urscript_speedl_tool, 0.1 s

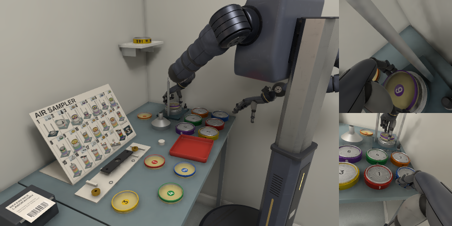R 392 485 1080, -36 92 -13, -59 -12 80, 96, tips 15 -12 123, 21 106 124, 4 106 125, -13 107 122, -28 104 102. L 23 501 1314, 0 100 0, 90 0 -43, 82, tips 15 0 124, 24 -97 126, 6 -97 125, -10 -43 56, -22 -42 51. Camera 572, 0 40 92, 100 1 0

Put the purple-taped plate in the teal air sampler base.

speedl(in_tool([0.000, 0.000, 0.000, 0.00, 0.00, 0.00]), a=5) # right
rq_move(0) # right
set_thumb([0.000, 0.000, 0.000]) # right
set_index([0.000, 0.000, 0.000]) # right
set_middle([0.000, 0.000, 0.000]) # right
set_ring([0.000, 0.000, 0.000]) # right
set_little([0.000, 0.000, 0.000]) # right
speedl(in_tool([0.003, 0.001, 0.028, 0.00, 0.00, 0.00]), a=5) # left
rq_move(77) # left
set_thumb([0.000, 0.011, 0.001]) # left
set_index([0.002, -0.011, 0.000]) # left
set_middle([0.000, 0.000, 0.000]) # left
set_ring([0.000, 0.000, 0.000]) # left
set_little([0.000, 0.000, 0.000]) # left
